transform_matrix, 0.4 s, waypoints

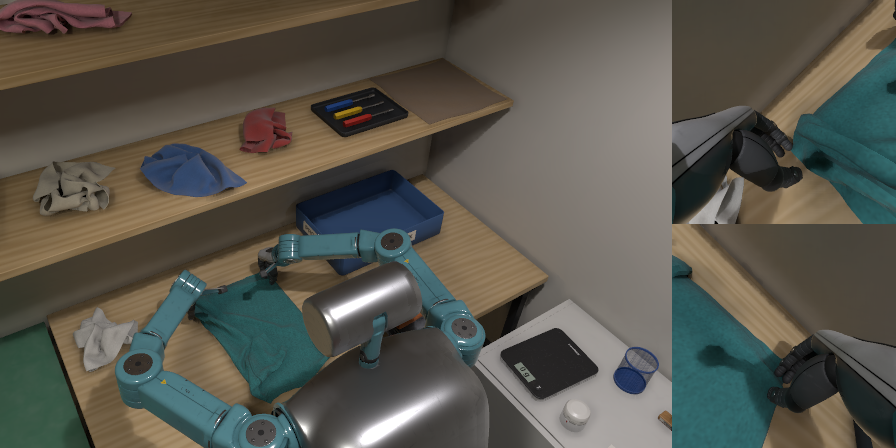R 700 -80 15, 0 0 -100, 100 0 0, 17, tips 16 31 124, 21 63 125, 4 63 125. L 682 181 36, 0 0 -100, -100 0 0, 27, tips 15 -26 124, 21 -67 125, 4 -68 125. Base. Camera -444 472 1311, 63 -43 -65, -53 -84 4
right matrix: -0.002 1.000 0.005 0.700 1.000 0.002 0.001 -0.080 0.001 0.005 -1.000 0.015; gripper: 0.017; thumb: 0.016 0.031 0.124; index: 0.021 0.063 0.125; middle: 0.004 0.063 0.125
left matrix: -0.004 -1.000 0.003 0.682 -1.000 0.004 -0.002 0.181 0.002 -0.003 -1.000 0.036; gripper: 0.027; thumb: 0.015 -0.026 0.124; index: 0.021 -0.067 0.125; middle: 0.004 -0.068 0.125
base: 0.000 0.000 0.000

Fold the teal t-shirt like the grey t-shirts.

right matrix: -0.001 1.000 0.001 0.699 1.000 0.001 -0.001 -0.080 -0.001 0.001 -1.000 0.012; gripper: 0.019; thumb: 0.016 0.030 0.124; index: 0.021 0.064 0.125
left matrix: -0.004 -1.000 -0.008 0.680 -1.000 0.004 -0.003 0.181 0.003 0.008 -1.000 0.031; index: 0.021 -0.068 0.125
